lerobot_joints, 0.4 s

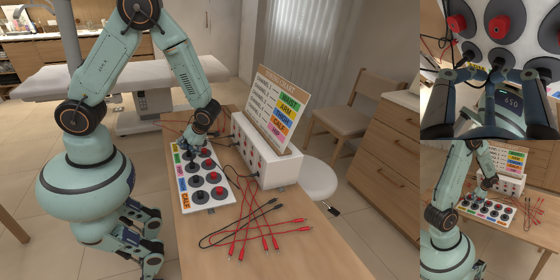R joints 10 27 124 -146 -49 -99, 306 42 59, -27 45 -85, -54 -81 -26, 8, tips 0 -14 132, 8 4 129, -11 6 131. Torso joints 272. Base. Camera 232 -704 612, 18 80 -57, 97 -24 -2
{"j1.pos": 10.0, "j2.pos": 27.0, "j3.pos": 123.8, "j4.pos": -146.3, "j5.pos": -48.6, "j6.pos": -98.9, "grip.pos": 5, "thumb_x.pos": 0.0, "thumb_y.pos": -13.6, "thumb_z.pos": 131.5, "index_x.pos": 8.0, "index_y.pos": 4.5, "index_z.pos": 128.8, "middle_x.pos": -10.9, "middle_y.pos": 6.2, "middle_z.pos": 131.1, "t1.pos": 271.8, "forward.pos": 0.0, "left.pos": 0.0, "turn_left.pos": 0.0}

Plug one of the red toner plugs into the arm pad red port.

{"j1.pos": 11.3, "j2.pos": 26.3, "j3.pos": 122.3, "j4.pos": -147.9, "j5.pos": -50.8, "j6.pos": -98.1, "grip.pos": 15, "thumb_x.pos": 0.0, "thumb_y.pos": -18.8, "thumb_z.pos": 132.1, "index_x.pos": 16.4, "index_y.pos": 9.6, "index_z.pos": 133.0, "middle_x.pos": -16.0, "middle_y.pos": 9.0, "middle_z.pos": 132.3, "t1.pos": 272.0, "forward.pos": 0.2, "left.pos": 0.0, "turn_left.pos": 0.0}
